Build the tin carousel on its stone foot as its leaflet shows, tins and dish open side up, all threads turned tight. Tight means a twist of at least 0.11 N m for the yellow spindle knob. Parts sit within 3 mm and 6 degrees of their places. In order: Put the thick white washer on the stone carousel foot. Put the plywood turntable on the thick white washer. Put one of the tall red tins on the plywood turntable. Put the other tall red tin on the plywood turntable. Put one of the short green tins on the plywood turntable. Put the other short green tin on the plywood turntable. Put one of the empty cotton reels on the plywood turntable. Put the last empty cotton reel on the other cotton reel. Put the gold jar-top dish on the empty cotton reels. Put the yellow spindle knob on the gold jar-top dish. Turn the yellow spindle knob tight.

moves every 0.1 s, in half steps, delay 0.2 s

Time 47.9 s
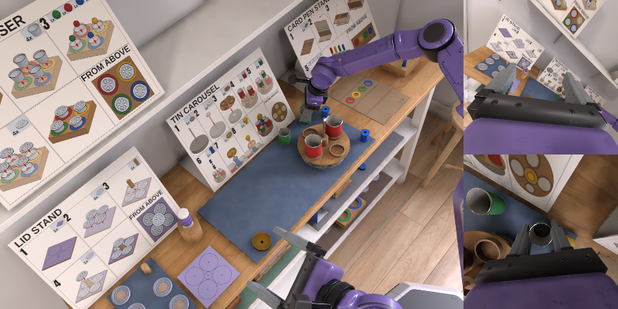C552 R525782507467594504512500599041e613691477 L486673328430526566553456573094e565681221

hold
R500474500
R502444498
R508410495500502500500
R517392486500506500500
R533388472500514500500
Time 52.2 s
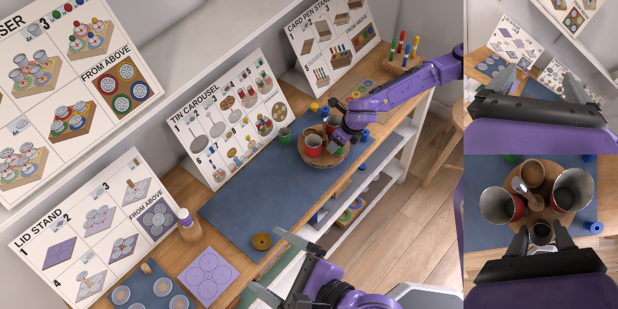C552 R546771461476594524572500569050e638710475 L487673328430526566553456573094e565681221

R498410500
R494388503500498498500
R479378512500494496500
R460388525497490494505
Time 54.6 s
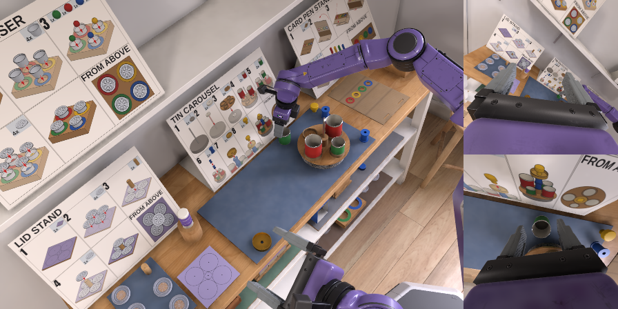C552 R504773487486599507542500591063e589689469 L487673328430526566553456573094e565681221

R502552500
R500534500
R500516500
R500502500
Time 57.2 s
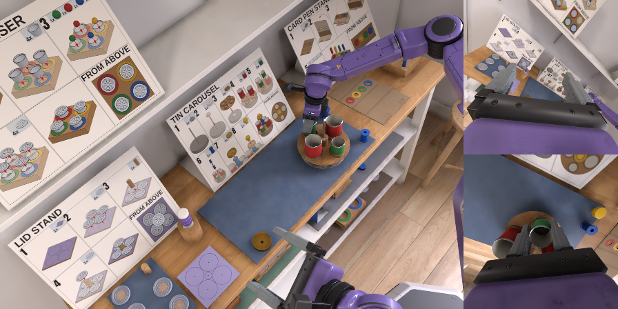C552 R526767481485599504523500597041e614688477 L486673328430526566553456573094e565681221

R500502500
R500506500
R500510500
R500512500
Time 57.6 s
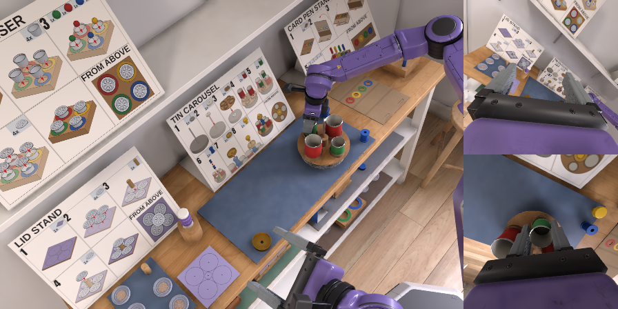C552 R526767481485599504523500597041e614688477 L487673328430526566553456573094e565681221

R500512500
R500512498
R500512498
R500512500
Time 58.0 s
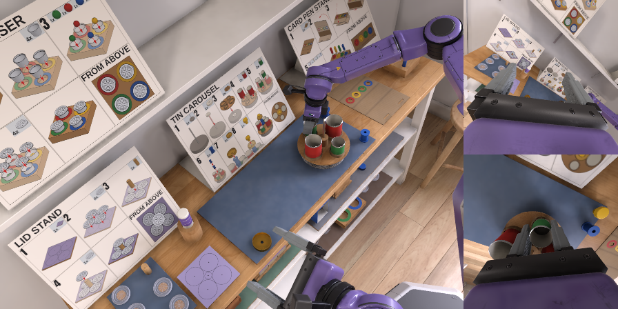C552 R526769481485599504523500597041e614689477 L487673328430526566553456573094e565681221

R500510500
hold
hold
hold
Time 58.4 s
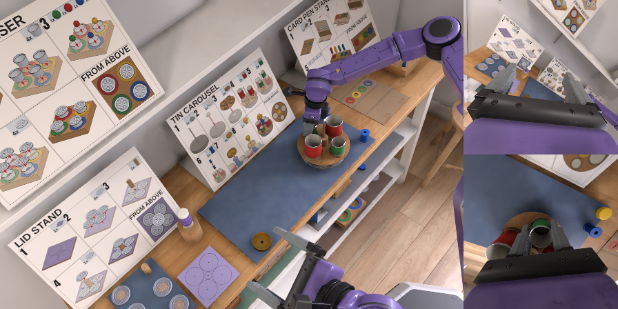C552 R526771481485599504523500597041e613689477 L487673328430526566553456573094e565681221

R500500500500500500510
hold
hold
hold
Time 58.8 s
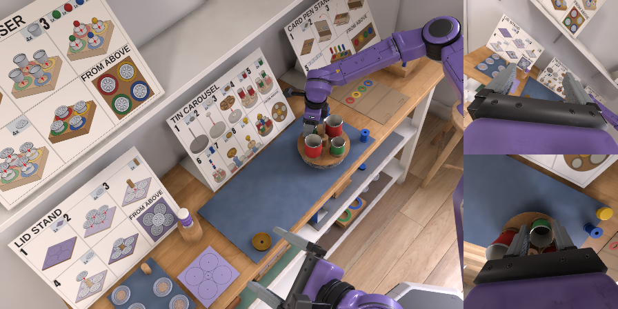C552 R526771481485599504523500597051e613689477 L487673328430526566553456573094e565681221

R502496500
R502474500
R502450504500502502500
R510432521505508509500
R525434540508516517500
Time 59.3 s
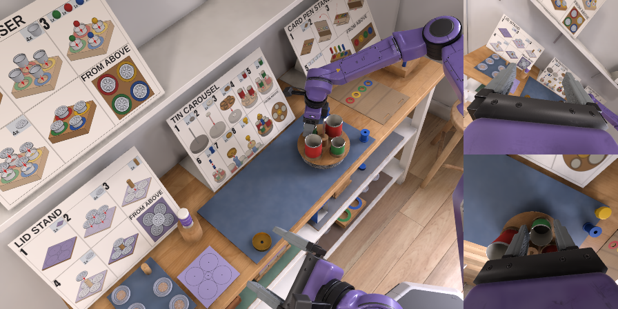C552 R526769481485599504523500597051e614689477 L486673328430526566553456573094e565681221

R534458557511524523500
R542488566513528527500
R542514572515530528500
R542528572515530528500
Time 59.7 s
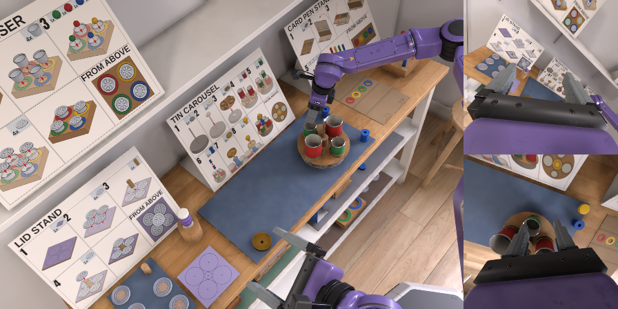C552 R530759488475596510533498594051e625693478 L487673328430526567553456573094e565681221

R544532572515530528500
R544534572515528528500
R544538568515528528500
R541542562515526526500
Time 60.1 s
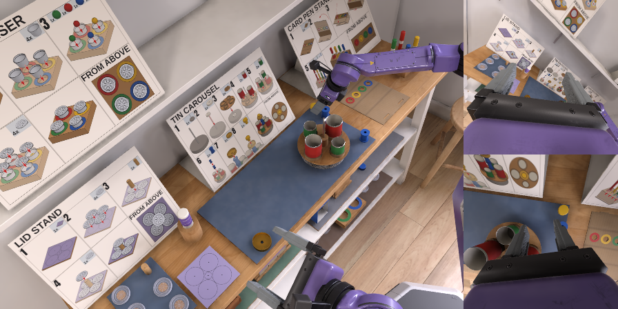C552 R537763500462589524550498587051e640709475 L486673328430526566553456573094e565681221

R529546547510520521500
R519546530508512513500
R508532513
hold
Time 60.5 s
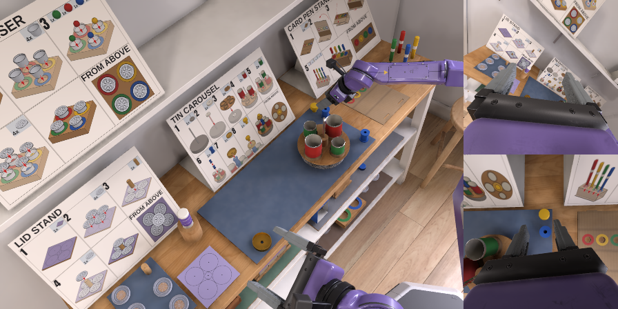C552 R544771510454581536562500579051e650721469 L487673328430526566553456573094e565681221

R500504500
hold
hold
R500516500
R500530500
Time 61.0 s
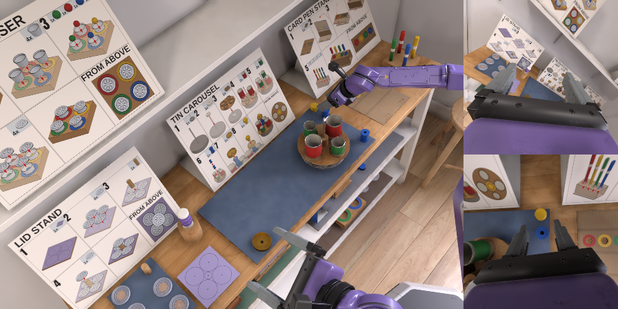C552 R544774511453580538563500578051e651724467 L487673328430526566553456573094e565681221

R500538500
R502536498
R502524498
hold
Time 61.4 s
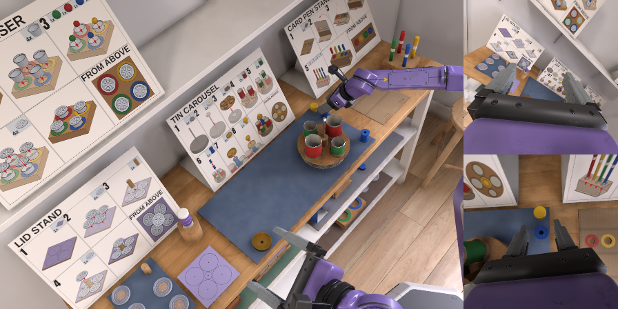C552 R544778511453580538563500578051e650724467 L487673328430526566553456573094e565681221

hold
hold
R500500500500500500467
hold
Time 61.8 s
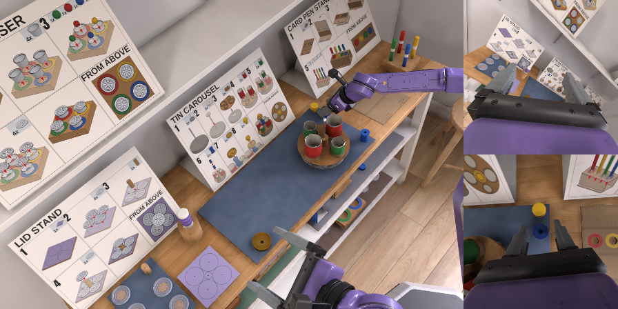C552 R545781511453580538563500578051e650725467 L487673328430526566553456573094e565681221

hold
hold
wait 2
R496474498500498500500
R489444495500492500500
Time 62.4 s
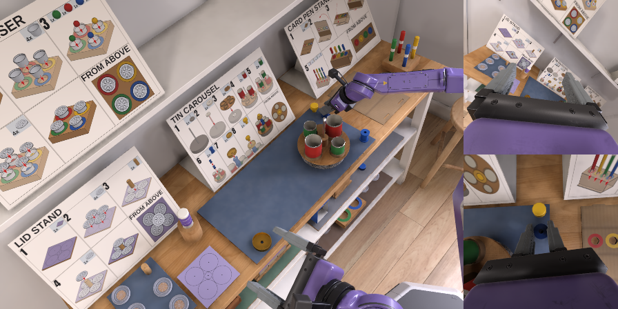C552 R544781511453580538563500578028e650725467 L487673328430526566553456573094e565681221

R474412487500482500500
R461394478500470500500
R451386473500460500500
R446386470500456500500
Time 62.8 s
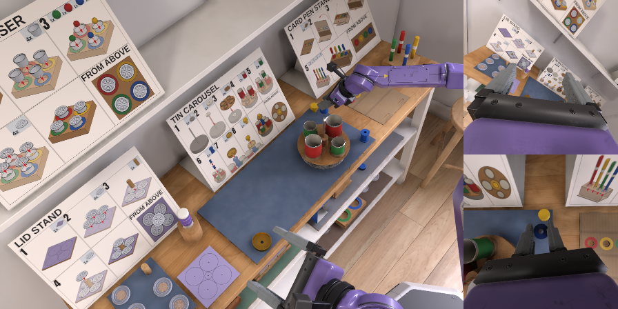C552 R542771510450580535557500582028e650723468 L487673328430526566553456573094e565681221

R448390468500454500500
R452392463500454500500
R459398456500454500500
R466408449500454500500
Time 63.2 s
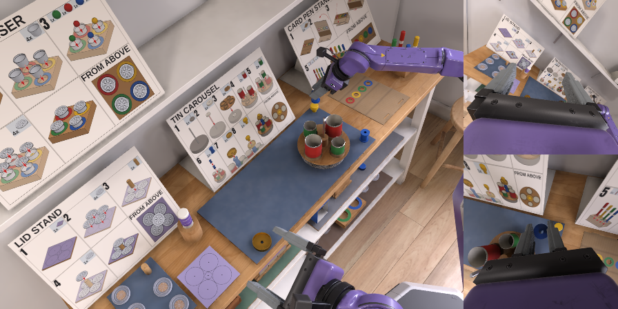C552 R533751505443580521534500594028e646716472 L487673328430526566553456573094e565681221

R479422440498454500500
R492436428498454500500
R510456412498454500500
R525474401500456500500
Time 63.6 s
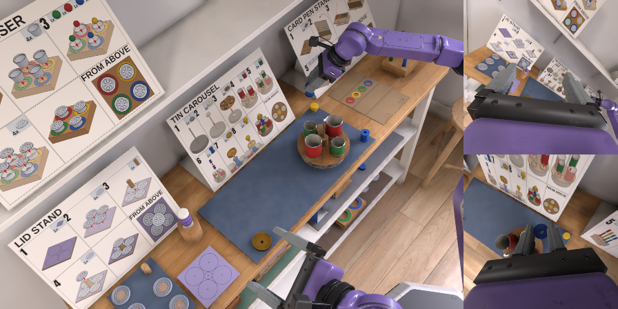C552 R528736495440580505507500600028e641710475 L486673328430526566553456573094e565681221

R539492395500458500500
R541506399500460500500
R534522422498470498500
R522532449498480498500
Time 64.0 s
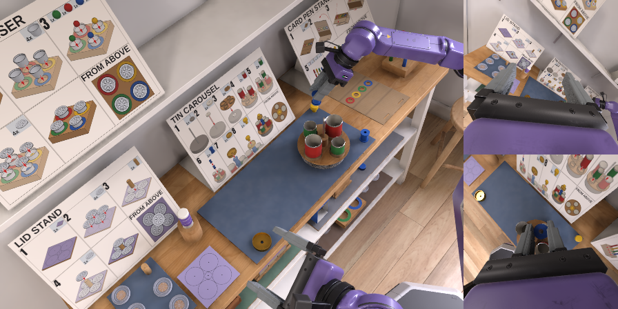C552 R532731478440580489481499598028e643712474 L487673328430526566553456573094e565681221

R511530475
hold
hold
hold
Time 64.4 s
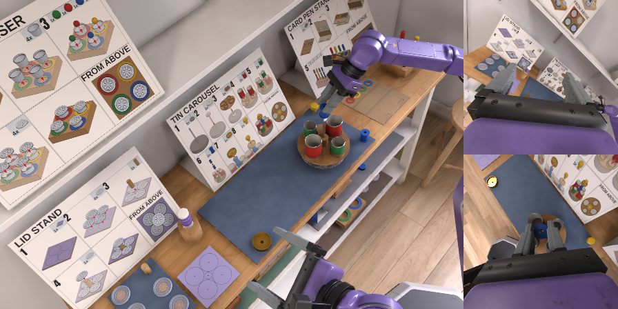C552 R536736470443580482470500595028e647716471 L487673328430526566553456573094e565681221

hold
R500502500
R500506498
R500510498
R500512498
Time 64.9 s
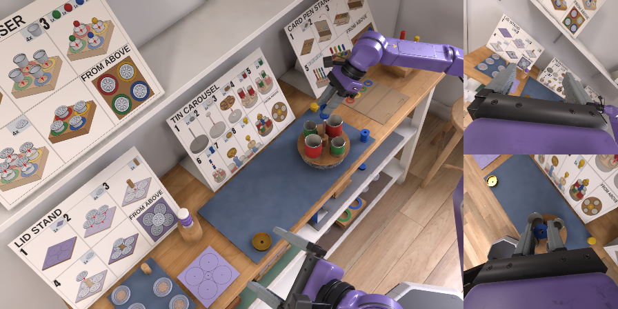C552 R536736470443580482470500595028e647717471 L487673328430526566553456573094e565681221

R500512500
R500512500
R500512500
R500512500
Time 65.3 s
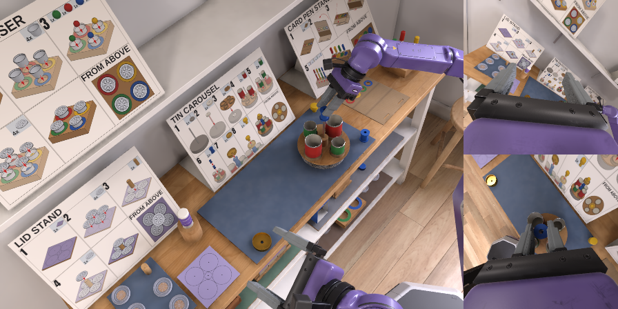C552 R536738469443580482470500595028e648717471 L487673328430526566553456573094e565681221

R500510500
hold
hold
hold
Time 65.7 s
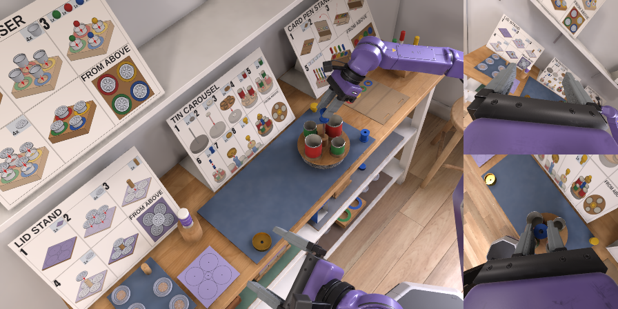C552 R536740469443580482470500595028e648718471 L487673328430526566553456573094e565681221

R500518500
R500536500
R500550500
R500554500
R502556500
